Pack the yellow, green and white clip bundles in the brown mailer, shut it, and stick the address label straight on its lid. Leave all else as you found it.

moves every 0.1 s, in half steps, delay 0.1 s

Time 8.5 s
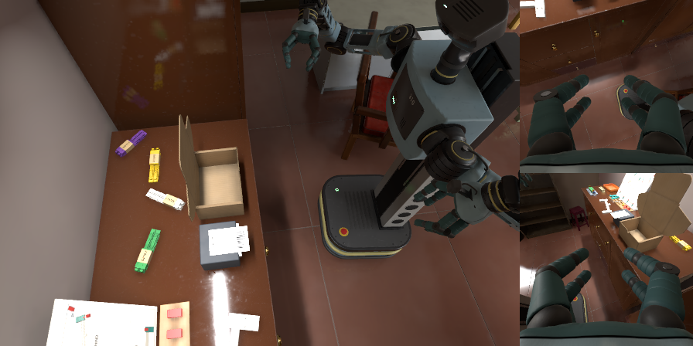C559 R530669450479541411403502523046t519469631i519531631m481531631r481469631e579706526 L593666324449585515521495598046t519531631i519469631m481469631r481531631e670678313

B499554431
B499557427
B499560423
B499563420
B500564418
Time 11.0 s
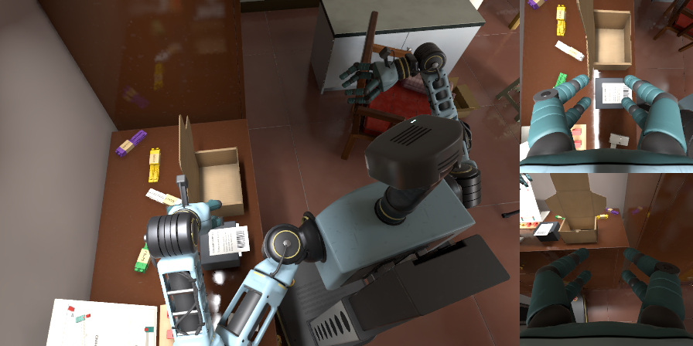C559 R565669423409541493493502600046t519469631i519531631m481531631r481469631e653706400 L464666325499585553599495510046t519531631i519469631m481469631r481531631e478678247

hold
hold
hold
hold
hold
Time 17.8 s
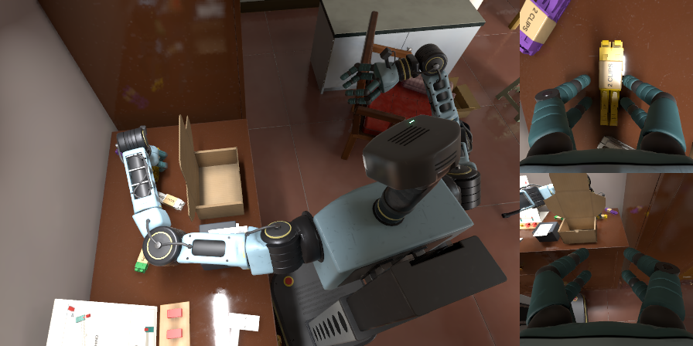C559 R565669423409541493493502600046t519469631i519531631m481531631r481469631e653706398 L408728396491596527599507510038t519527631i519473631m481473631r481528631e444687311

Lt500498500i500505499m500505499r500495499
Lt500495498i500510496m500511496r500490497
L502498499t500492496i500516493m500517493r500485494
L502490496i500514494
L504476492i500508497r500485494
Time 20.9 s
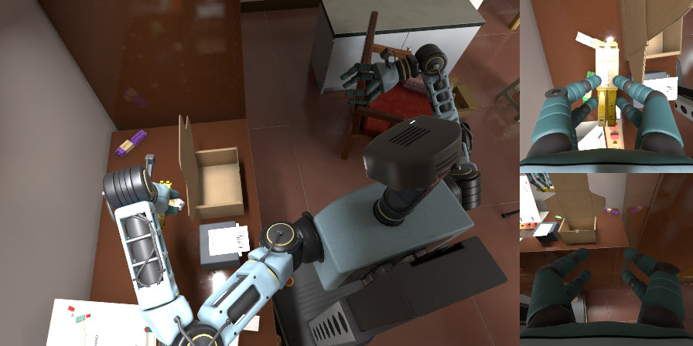C559 R565669423409541493493502600046t519469631i519531631m481531631r481469631e653706398 L438675334494596529600507498014t519516629i519486629m481480630r481522631e470659255

L622490505483500497500
L618514543482500496500
L604534568485498496500
L581554587492494496500m500513496
L558568596498492497500
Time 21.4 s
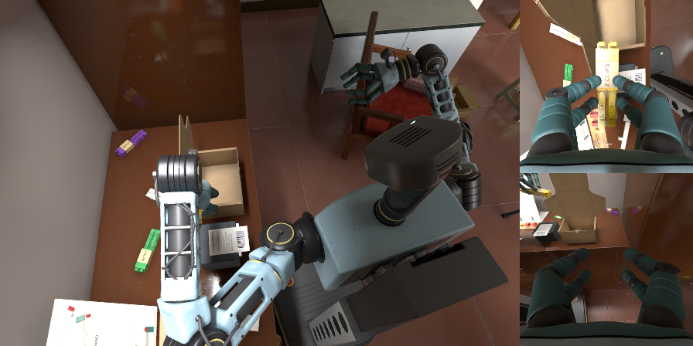C559 R565669423409541493493502600046t519469631i519531631m481531631r481469631e653706398 L462672332495598519600506496014t519516629i519486629m481480630r481522631e471653256

L534578601503490498500
L513584602509490499500e446488572
L497588601513490501500
L489592600516490501500
L484598593517490503500
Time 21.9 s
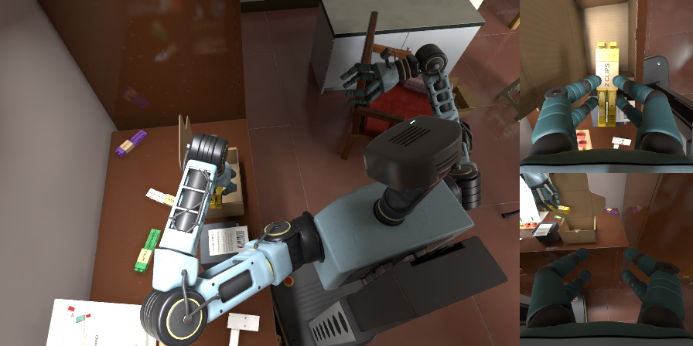C559 R565669423409541493493502600046t519469631i519531631m481531631r481469631e653706398 L470689355494598518600506503014t519516629i519486629m481480631r481522631e461647271

L484602586515490504500t500496498
L485610568512492503500
L487616549511494502500
L491610529
L495598511506498501500
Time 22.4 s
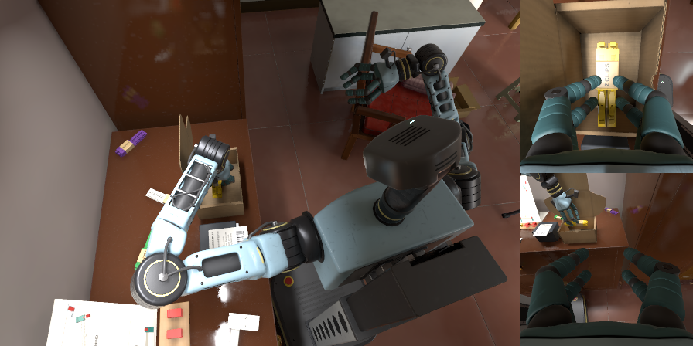C559 R565669423409541493493502600046t519469631i519531631m481531631r481469631e653706398 L466711372491596525599507510014t519516629i519486629m481480631r481522631e452651284

L498578501
L500558500
L502536499
hold
hold
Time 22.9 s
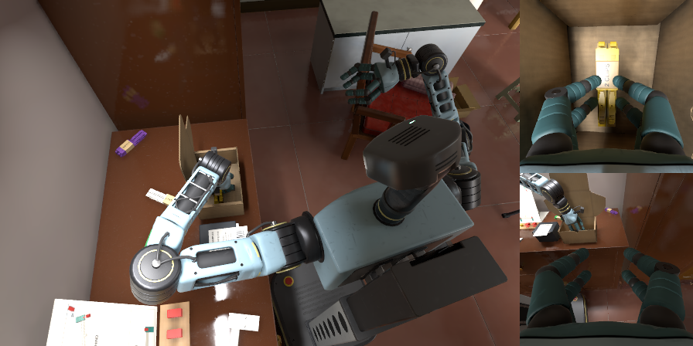C559 R565669423409541493493502600046t519469631i519531631m481531631r481469631e653706398 L465727374490596527599507511014t519516628i519486629m481480631r481522631e449655288

Li500509496m500514495
hold
hold
L502500499500500500500
hold
hold
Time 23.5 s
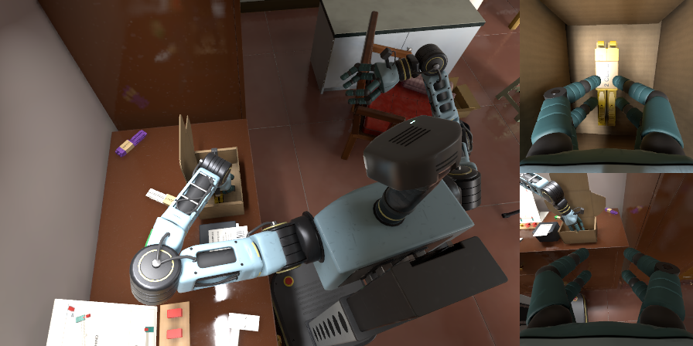C559 R565669423409541493493502600046t519469631i519531631m481531631r481469631e653706398 L466727374490596528599507511014t519516628i519485629m481480631r481522631e449655288

hold
L502498499500500500500
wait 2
L500500497
Lt500498500i500506498m500510497r500490497
Lt500499500i500502499m500503499r500497499
Lt500501500i500499500m500499500r500501500
Lt500504500i500496500m500496500r500503500
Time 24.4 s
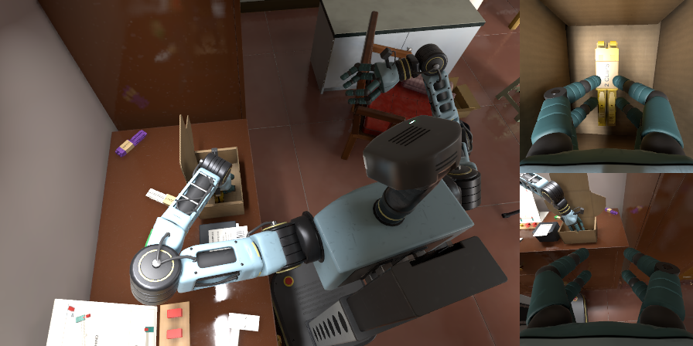C559 R565669423409541493493502600046t519469631i519531631m481531631r481469631e653706398 L466727374490595528599507511014t519516628i519485629m481480631r481522631e449655287

Lt500506501i500492501m500494500r500505500
Lt500515502i500486502m500489500r500510500
Lt500514502i500487502m500492500r500507500
Lt500509502
hold
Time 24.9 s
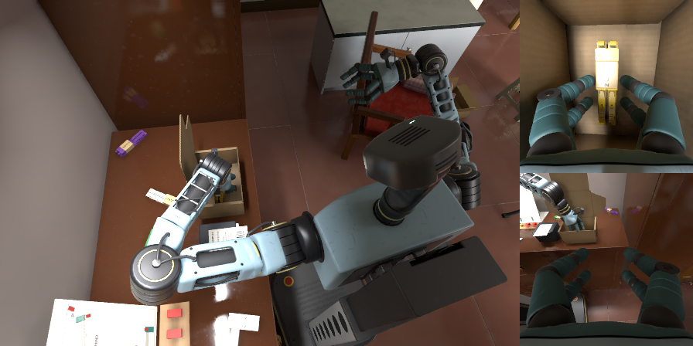C559 R565669423409541493493502600046t519469631i519531631m481531631r481469631e653706398 L466727374490596528599507511038t519528630i519474630m481470631r481530631e449655287

Li500497501
hold
hold
L502492499
L503462498497500500500
L506428498
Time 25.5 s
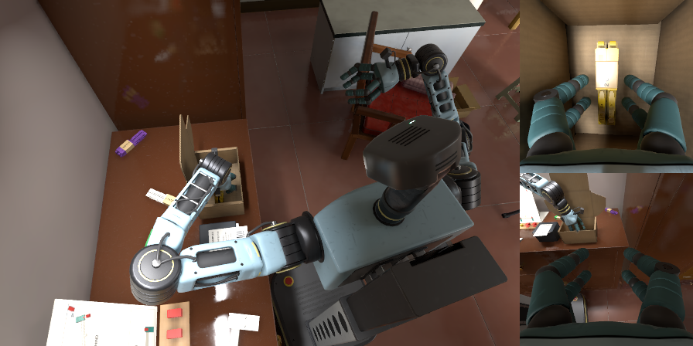C559 R565669423409541493493502600046t519469631i519531631m481531631r481469631e653706398 L466726374490596528599507511047t519531631i519468631m481469631r481531631e449655287

L512396496
L517378490498498501500
L522374472497492500500
L523378451495484496500
L524386431494478495500
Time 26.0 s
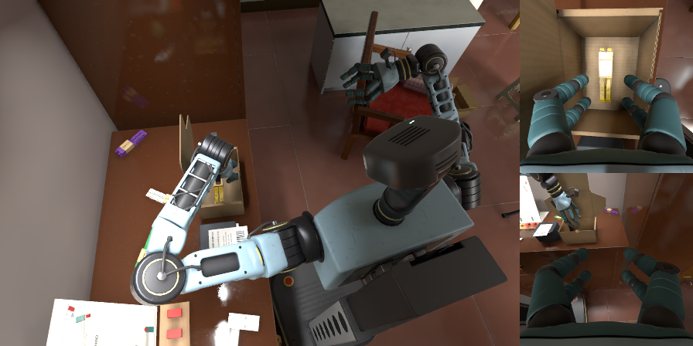C559 R565669423409541493493502600046t519469631i519531631m481531631r481469631e653706398 L468704371490596526599507514047t519531631i519468631m481469631r481532631e451652285

L523392416492474493500
L518400405491470491500
L506406399493468490500
L485414395492466489500
L463424395495466489500
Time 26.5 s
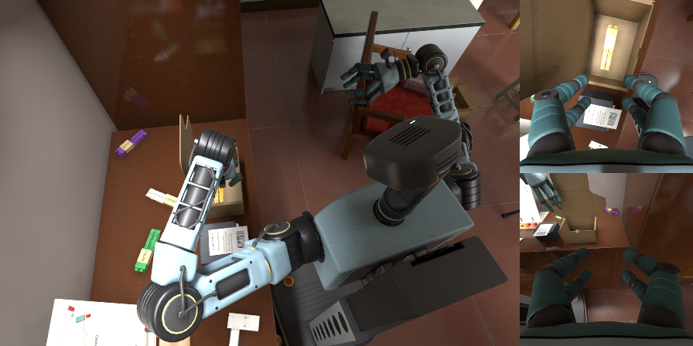C559 R565669423409541493493502600046t519469631i519531631m481531631r481469631e653706398 L471683354490597520594503533047t519531631i519468631m481469631r481532631e460648272

L435440401495468489500
L414458409499470491500
L393476422499470491500
L381494438500468493500
L375518465498464494500
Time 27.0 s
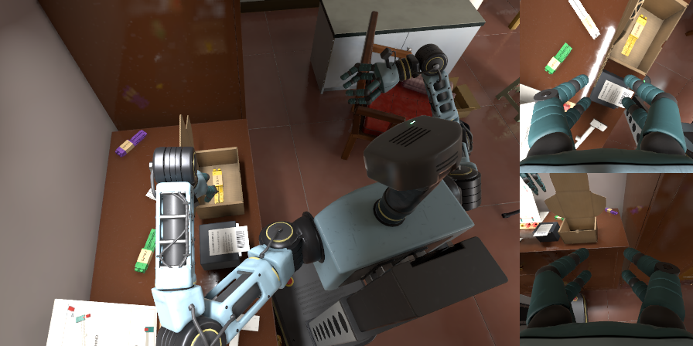C559 R565669423409541493493502600046t519469631i519531631m481531631r481469631e653706398 L458673336493598518586497551047t519531631i519468631m481469631r481532631e470652258

L378538492496460495500
L390560523495460496500
L407576548493460498500
L427588566494460499500
L443594578494462499500
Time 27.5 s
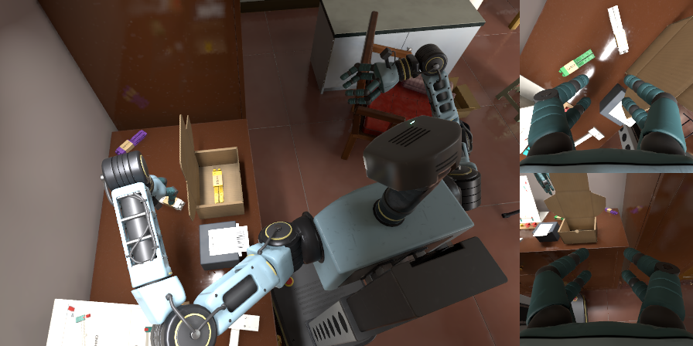C559 R565669423409541493493502600046t519469631i519531631m481531631r481469631e653706398 L433682337495599513567494574047t519531631i519468631m481469631r481532631e466651262

L462598587496464501500
L476600592494466502500
L483602592494468502500
L486602587496472501500
L488596568498478501500
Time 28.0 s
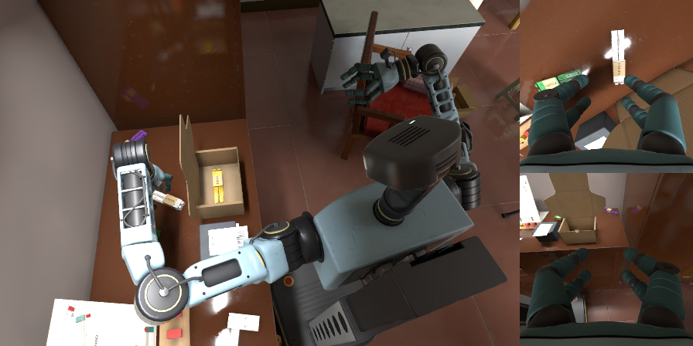C559 R565669423409541493493502600046t519469631i519531631m481531631r481469631e653706398 L425702355493600506547497588047t519531631i519468631m481469631r481532631e453655277

L493582548500484500500
L497554527
hold
L502508503501498502500
L502502499
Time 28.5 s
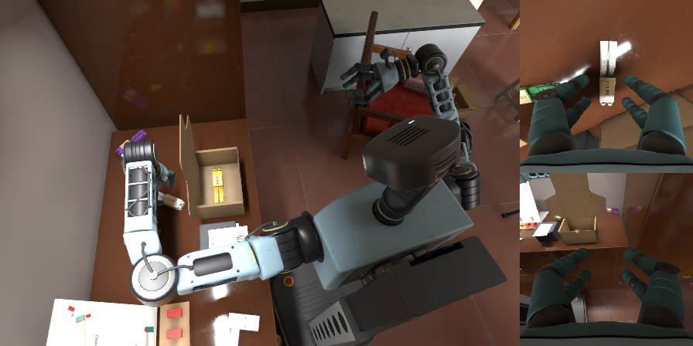C559 R565669423409541493493502600046t519469631i519531631m481531631r481469631e653706398 L424715364493600505539498592047t519531631i519468631m481469631r481532631e447665287

hold
hold
L502512499
L499534498500502500500
L497552500
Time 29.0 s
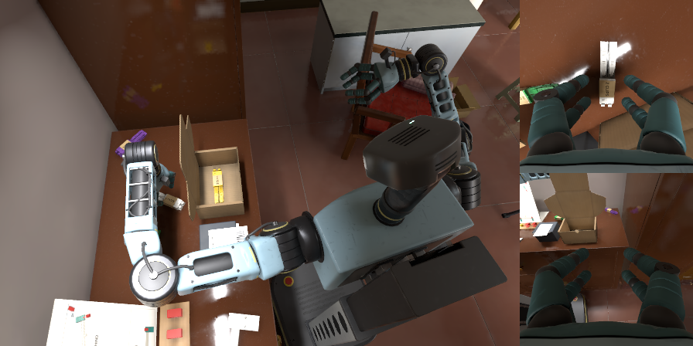C559 R565669423409541493493502600046t519469631i519531631m481531631r481469631e653706398 L424717364493600505538498592047t519531631i519468631m481469631r481532631e447665287

L496562501500504500500
L497556500
L497546500
L499528498
hold
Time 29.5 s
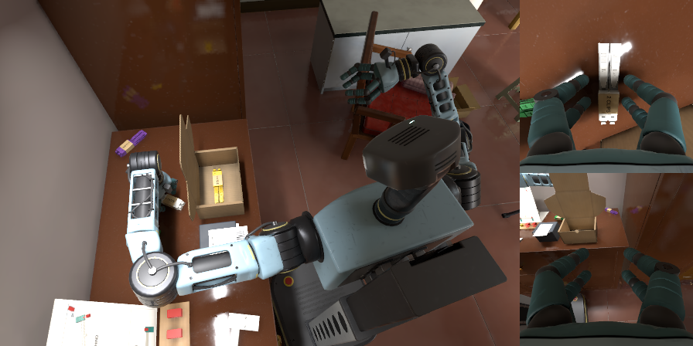C559 R565669423409541493493502600046t519469631i519531631m481531631r481469631e653706398 L423727364493600505540498592047t519531631i519468631m481469631r481532631e447666287

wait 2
Lt500499500i500502500m500501500r500499500
Lt500488500i500512500m500512500r500488500
Li500512500
Lt500488500i500513500m500512500r500488500
Lt500497499i500504499m500503499r500496499
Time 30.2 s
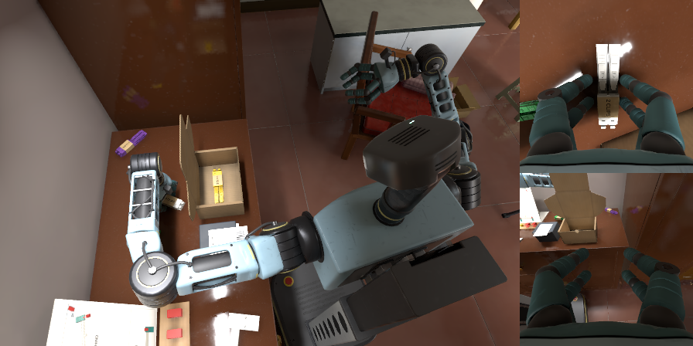C559 R565669423409541493493502600046t519469631i519531631m481531631r481469631e653706398 L422729364493600505540498592036t519526631i519473632m481473631r481527631e446666287

Lt500495498i500510497m500508498r500492497
Lt500491496i500516494m500514495r500486495
Lt500490496i500517493m500516494r500484494
Lr500485495
L503492498i500516494
